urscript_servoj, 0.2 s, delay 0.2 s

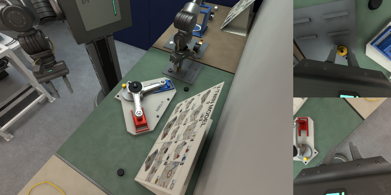R joints 131 52 -120 140 -73 -6 -1, 453 -335 199, 41 -4 -91, -8 -100 0, 44. L joints 103 36 -120 111 -66 2 -13, 490 270 41, 1 0 -100, 7 -100 0, 31. Torso joints 724. Base. Camera 984 -255 705, -51 31 -81, 55 84 -3
servoj([2.2926, 0.9120, -2.1001, 2.4459, -1.2798, -0.1011, -0.0222]) # right
rq_move(153) # right
servoj([1.8056, 0.6272, -2.0871, 1.9312, -1.1522, 0.0428, -0.2349]) # left
rq_move(184) # left
set_torso([0.724])
set_base([0.000, 0.000, 0.0000])

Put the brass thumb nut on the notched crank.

servoj([2.2932, 0.9109, -2.0999, 2.4476, -1.2802, -0.1010, -0.0197]) # right
servoj([1.8258, 0.4876, -1.9879, 1.9225, -1.2216, 0.1121, 0.1703]) # left
rq_move(253) # left
set_base([0.000, 0.000, 0.0003])
